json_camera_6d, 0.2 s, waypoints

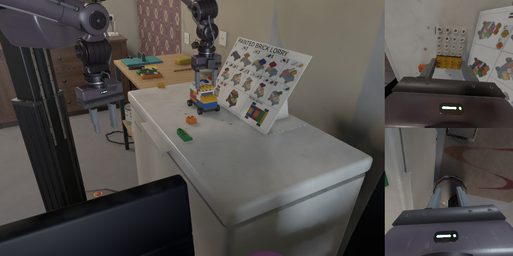R -242 -6 774, 0 89 46, -75 31 -59, 38. L 54 -175 1127, 0 89 46, 91 -19 38, 63. Base. Camera 475, 0 -89 -46
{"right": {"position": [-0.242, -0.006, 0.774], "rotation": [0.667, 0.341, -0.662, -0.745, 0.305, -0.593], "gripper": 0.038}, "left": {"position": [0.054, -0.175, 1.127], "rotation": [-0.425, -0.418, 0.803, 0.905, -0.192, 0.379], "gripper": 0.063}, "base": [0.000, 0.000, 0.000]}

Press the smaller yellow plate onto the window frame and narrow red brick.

{"right": {"position": [-0.242, -0.006, 0.774], "rotation": [0.667, 0.340, -0.663, -0.745, 0.305, -0.593], "gripper": 0.038}, "left": {"position": [0.053, -0.174, 1.128], "rotation": [-0.425, -0.418, 0.803, 0.905, -0.192, 0.379], "gripper": 0.051}, "base": [0.000, 0.000, 0.000]}
